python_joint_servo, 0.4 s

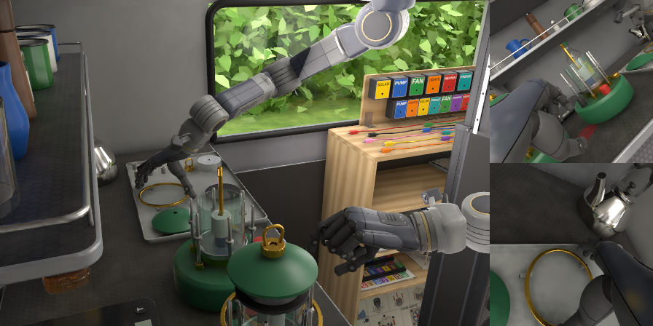R joints 59 59 -91 78 22 -72 81, 561 -396 17, 3 0 -100, 63 -77 2, 96, tips 15 -28 114, 21 120 115, 4 122 116, -12 121 112, -28 117 93. L joints 85 49 -127 111 -40 -10 80, 459 88 88, 52 -37 -77, -63 44 -64, 29, tips 15 -16 124, 15 -77 125, 6 -44 74, -10 -40 66, -21 -39 59. Torso joints 643. Base. Camera 858 524 503, -45 -80 -40, -87 50 0
right.servo_j([1.028, 1.032, -1.591, 1.357, 0.387, -1.255, 1.411])
right.gripper.move(0.096)
right.move_thumb(0.015, -0.028, 0.114)
right.move_index(0.021, 0.120, 0.115)
right.move_middle(0.004, 0.122, 0.116)
right.move_ring(-0.012, 0.121, 0.112)
right.move_little(-0.028, 0.117, 0.093)
left.servo_j([1.488, 0.860, -2.211, 1.932, -0.701, -0.168, 1.403])
left.gripper.move(0.029)
left.move_thumb(0.015, -0.016, 0.124)
left.move_index(0.015, -0.077, 0.125)
left.move_middle(0.006, -0.044, 0.074)
left.move_ring(-0.010, -0.040, 0.066)
left.move_little(-0.021, -0.039, 0.059)
torso.move(0.643)
base.move(0.000, 0.000, 0.000)

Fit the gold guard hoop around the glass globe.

right.servo_j([1.028, 1.023, -1.594, 1.347, 0.377, -1.243, 1.414])
right.move_thumb(0.015, -0.028, 0.113)
right.move_middle(0.004, 0.120, 0.117)
right.move_ring(-0.012, 0.121, 0.113)
right.move_little(-0.029, 0.117, 0.093)
left.move_thumb(0.015, -0.017, 0.124)
left.move_little(-0.021, -0.039, 0.060)
